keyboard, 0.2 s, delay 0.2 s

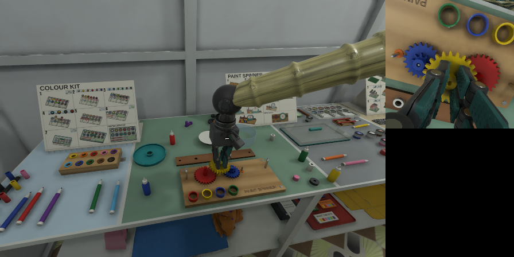R 98 418 438, 0 100 0, -98 0 -17, 13. Base. Camera 1305, 0 54 84, 100 0 0

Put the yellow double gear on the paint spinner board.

> f3 x13
